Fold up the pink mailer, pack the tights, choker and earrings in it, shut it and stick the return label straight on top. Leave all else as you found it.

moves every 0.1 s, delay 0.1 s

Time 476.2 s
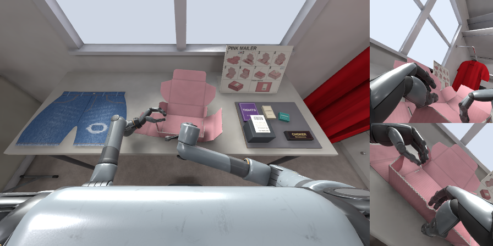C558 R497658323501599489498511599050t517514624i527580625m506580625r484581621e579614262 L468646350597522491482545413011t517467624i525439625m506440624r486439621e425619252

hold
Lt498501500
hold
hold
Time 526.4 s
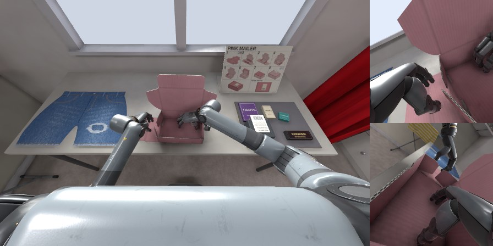C558 R502664344499600504402498520089t517494624i528599625m506600625r483599621e587604276 L448656343523597501506500400048t517485623i526421624m506421625r485421621e418618231

Rt501507501 L521502500500500504500
L525502500499500506500t500502500i500498500m500498500r500498500
L527502500499500506500
L526501501499500506500
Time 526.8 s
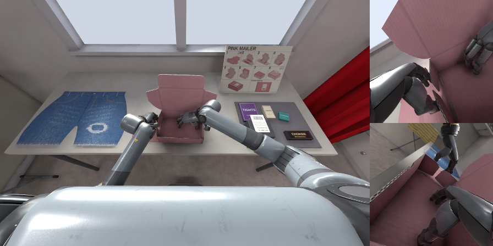C558 R502664344499600504402498520089t517494623i528599625m506600624r483599621e587604276 L457655342516599501506500400049t517486623i527420624m506420625r484420621e422620233

Rm500506501 L523501501499501505500t500504500i500497500m500497500r500497500
L519502501500501504500t500502500m500499500r500499500
L516502501500500504500t500506500i501494500m500496500r500496500
L514501502499500504500t501503500i500497500m500499500r500499500
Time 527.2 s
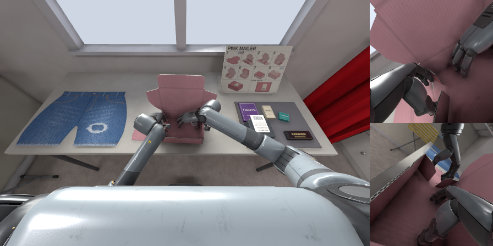C558 R502664344499600504402498520089t517494623i528599625m506600625r483599621e587604276 L466656342509600501505500400055t516489623i527417624m506418625r484418621e428621235

Rm500506500 L512501502499500503500t501508500i501493500m500494500r499494500
L510502502499500502500t501504500i500497500m500499500r500498500
Rm500505500 L509502502500500502500t501509500i501492500m500494500r499494500
L509501502500500503500t501505500i500496500m500498500r500498500e499500507
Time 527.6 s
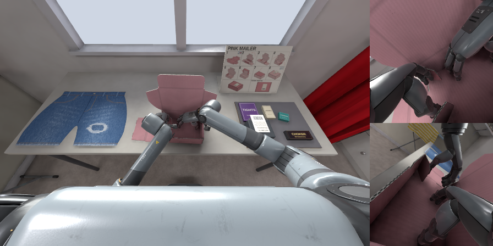C558 R502664344499600504402498520089t517494623i528599625m506600624r483599621e587604276 L471655342504600500505500400066t517495623i527412624m506414625r484413621e431622237

Rm500505501 L508501502499500503500t501508500i501492500m500494500r500495500e498500508
L506502502t500506500
L504502502
Rt501508502 Lt500503500i500497500
